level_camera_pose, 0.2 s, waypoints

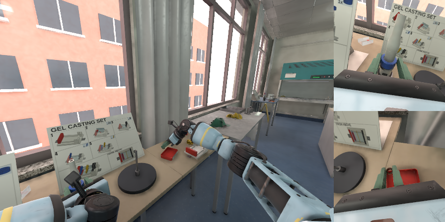R -17 387 679, -66 71 24, 34 -1 94, 18. L -295 334 325, -73 23 64, 66 1 75, 43. Base. Camera 1331, 0 23 97, 100 0 0
R496597420434571524534499594018 L426583331427523564566501575043 B500500500

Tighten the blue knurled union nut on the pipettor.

R496597420434571524534500594000 L424584332427523564566501575041 B500500499
